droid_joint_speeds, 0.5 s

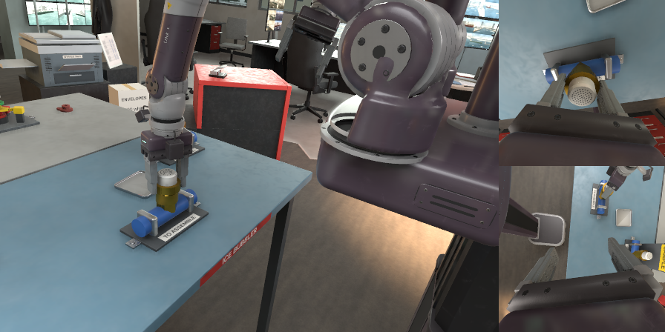R joints 20 0 12 132 39 47 22, 321 -172 366, 9 46 -88, 94 25 23, 94. L joints -9 53 17 91 0 19 168, 464 124 106, -1 0 -100, -37 -93 0, 58. Torso joints 894. Base. Camera 1 617 490, 42 -79 -44, -85 -51 11

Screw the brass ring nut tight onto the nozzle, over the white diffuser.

[0.00, -0.03, 0.05, -0.03, 0.00, 0.00, 0.00, 0.00, 0.01, 0.07, -0.13, 0.09, 0.02, -0.04, -1.09, 0.47, 0.002, 0.000, 0.000, 0.000]
